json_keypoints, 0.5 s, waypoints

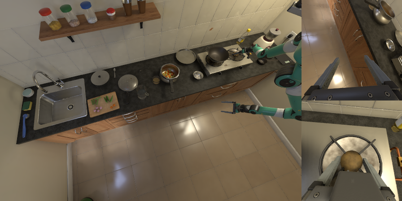R 271 -590 281, 47 -30 -83, -53 -85 0, 72. L 57 205 318, 65 6 -76, 59 -67 45, 80. Base. Camera 302 984 1389, 27 -31 -91, -74 -67 0
{"right": {"points": [214.6, -555.0, 381.1, 295.3, -551.6, 281.3, 246.9, -629.2, 281.4]}, "left": {"points": [-20.4, 197.6, 409.3, 87.0, 171.4, 340.9, 28.0, 238.3, 295.7]}, "base": [0.0, 0.0, 0.000]}

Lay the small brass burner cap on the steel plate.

{"right": {"points": [215.1, -555.1, 387.3, 293.3, -555.9, 287.6, 250.1, -625.0, 287.6]}, "left": {"points": [-20.4, 197.7, 409.3, 86.9, 171.5, 340.9, 27.9, 238.4, 295.8]}}
